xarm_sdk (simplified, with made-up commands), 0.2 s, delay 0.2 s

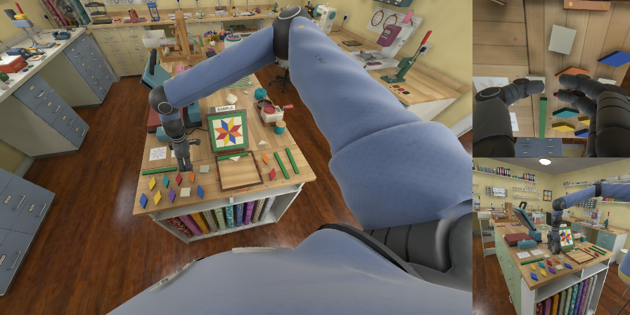R 629 121 56, 0 3 -100, -100 3 1, 22, tips 0 -23 158, 15 22 161, -15 21 160. Base. Head -12 52. Camera 130 -19 710, 59 -13 -80, -22 -98 0
arm.set_servo_cartesian([629.2, 121.3, 56.5, 179.7, 1.5, -91.8])
arm.set_gripper_position(124)
arm.move_thumb(0.0, -23.1, 158.5)
arm.move_index(15.2, 21.9, 160.6)
arm.move_middle(-15.2, 21.2, 160.3)
base.move(0.0, 0.0, 0.0)
head.move(-12.5, 52.5)

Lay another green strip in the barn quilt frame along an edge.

arm.set_servo_cartesian([640.8, 227.8, 47.4, 179.6, 0.4, -92.4])
arm.set_gripper_position(123)
arm.move_thumb(0.0, -23.0, 158.3)
arm.move_index(15.2, 21.5, 160.5)
arm.move_middle(-15.2, 20.8, 160.2)
base.move(-0.1, 0.0, 0.0)
